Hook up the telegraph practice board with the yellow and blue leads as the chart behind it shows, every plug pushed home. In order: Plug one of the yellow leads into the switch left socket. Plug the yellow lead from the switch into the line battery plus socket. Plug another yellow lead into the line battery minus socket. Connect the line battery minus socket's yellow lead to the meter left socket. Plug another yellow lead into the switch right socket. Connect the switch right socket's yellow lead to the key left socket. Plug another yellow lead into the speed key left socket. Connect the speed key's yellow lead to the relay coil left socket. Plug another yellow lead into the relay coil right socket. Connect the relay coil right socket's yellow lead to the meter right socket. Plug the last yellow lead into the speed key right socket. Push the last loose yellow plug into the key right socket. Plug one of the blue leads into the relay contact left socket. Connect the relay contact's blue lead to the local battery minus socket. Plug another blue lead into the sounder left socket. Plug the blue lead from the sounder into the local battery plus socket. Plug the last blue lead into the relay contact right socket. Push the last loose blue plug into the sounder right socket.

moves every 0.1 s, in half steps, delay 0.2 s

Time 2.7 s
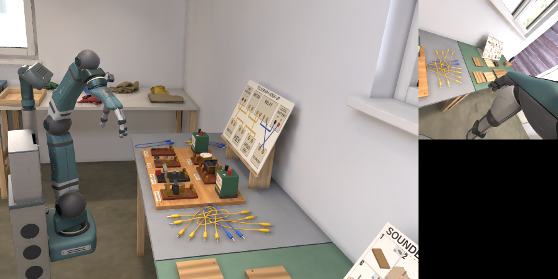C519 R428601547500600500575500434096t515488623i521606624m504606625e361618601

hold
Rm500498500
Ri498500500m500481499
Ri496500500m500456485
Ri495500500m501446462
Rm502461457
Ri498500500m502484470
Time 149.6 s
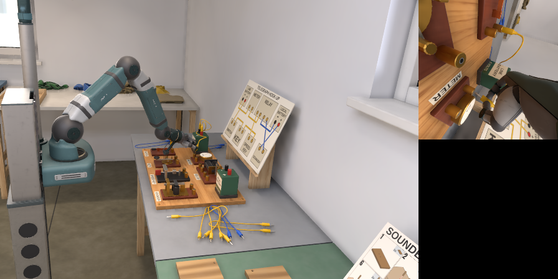C519 R500668693589545503495504600000t518536606i519556609m506545562e423564633

R500506500
R500506500
R500506500
R500504500
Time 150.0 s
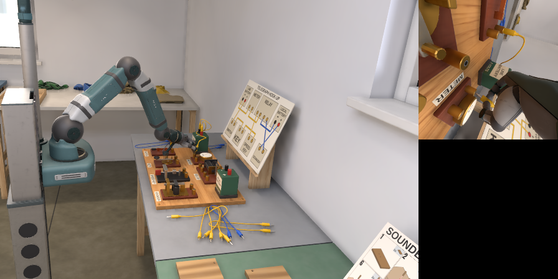C519 R500669693590544503495504600000t518536606i519556609m506545562e424565633

hold
hold
hold
hold
R500504500i505478481
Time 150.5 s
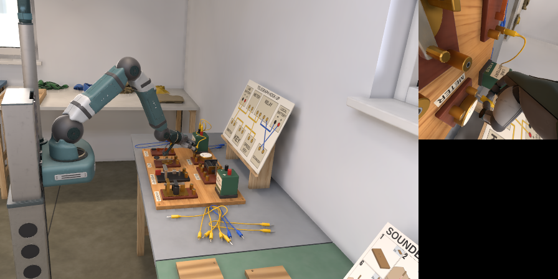C519 R500670693589545503495504600000t518536606i519556609m506545562e424565633

R500506500
hold
R500504500500500500500
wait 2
Rt504521485i505479483
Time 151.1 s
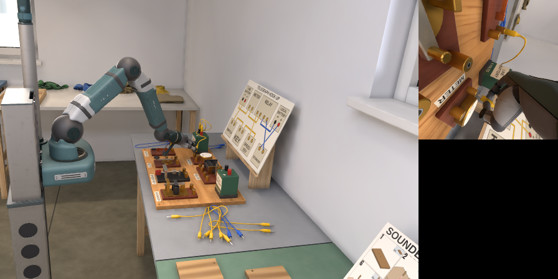C519 R500670693590544503495504600000t518536606i519556608m506545562e424565634

R497502499t503519487i504481485
R493502499t503518489i504482487
R488502500500498500500t503517489i504483487
R488502500t503516490i504483488
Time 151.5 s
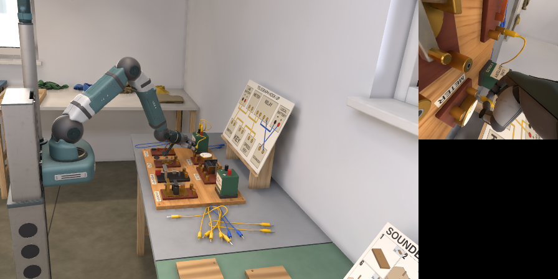C519 R499670693590544503495504600000t518536606i519556608m506545562e424565634

R492502498i504484488
Rt503516491
R497502499t502515491
hold
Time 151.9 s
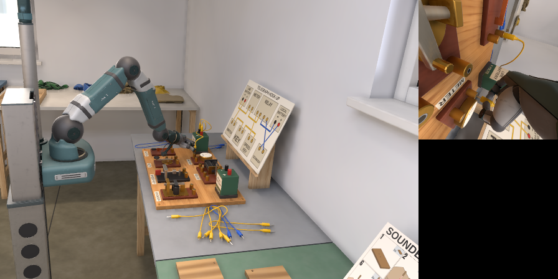C519 R498670693590544504494504600000t518535606i518556609m506545562e423565634

hold
Ri503485489
R499502498t503522486i505480484m500500501
Rt503523485i505478482
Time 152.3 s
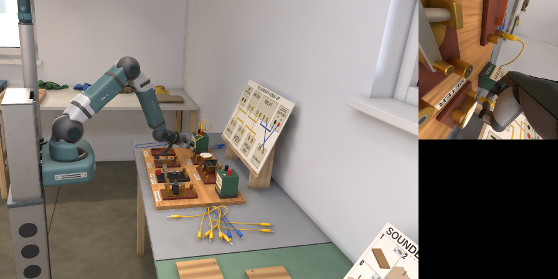C519 R498670693590544504494504600000t518535607i518556609m506545562e423565634

R499504498t503523484i505478481
R500506500t504523484
R499510498
R499512498
